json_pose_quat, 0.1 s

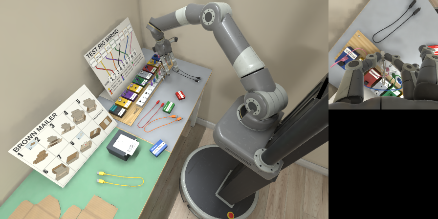R 695 -196 914, -17 -25 -95, -82 57 0, 5, tips 0 -17 175, 30 101 173, 0 12 178, -30 101 173. Base. Camera 63 595 1777, 37 -44 -82, -76 -65 0
{"arm": {"position": [0.695, -0.196, 0.914], "rotation": [0.133, 0.460, -0.875, 0.070], "gripper": 0.005, "thumb": [0.000, -0.017, 0.175], "index": [0.030, 0.101, 0.173], "middle": [0.000, 0.012, 0.178], "ring": [-0.030, 0.101, 0.173]}, "base": [0.000, 0.000, 0.000]}

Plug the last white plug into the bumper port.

{"arm": {"position": [0.719, -0.179, 0.932], "rotation": [0.053, 0.376, -0.925, 0.009], "gripper": 0.000, "thumb": [0.000, 0.006, 0.165], "index": [0.030, 0.096, 0.176], "middle": [0.000, -0.022, 0.158], "ring": [-0.030, 0.097, 0.175]}, "base": [0.000, 0.000, 0.001]}
